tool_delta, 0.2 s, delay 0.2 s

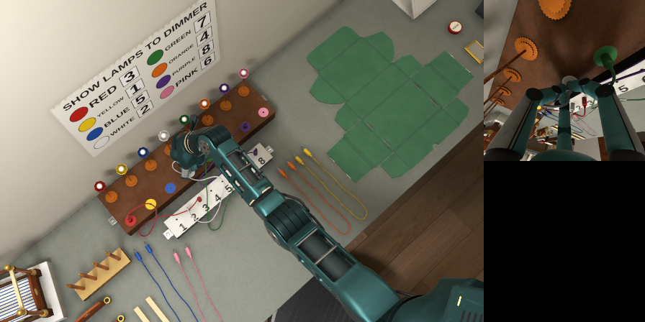R -161 1354 396, -16 97 -20, 80 1 -60, 3, tips 0 -4 152, 15 9 151, -7 4 152. Base. Camera 2211, 0 96 30, 100 0 0

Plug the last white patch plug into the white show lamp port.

R500500500500500500518t500484501i500500502m489507501 B500500500
